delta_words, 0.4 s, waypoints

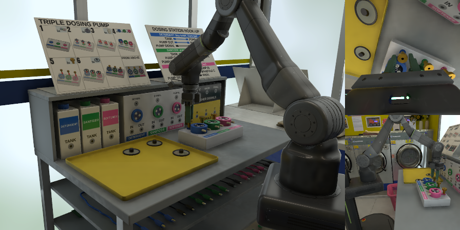R 78 319 1236, 0 100 -1, 28 0 96, 34. Base. Camera 418, 0 24 97, 100 -1 0

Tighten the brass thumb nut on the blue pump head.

R right 0 ccw 51 B500500500
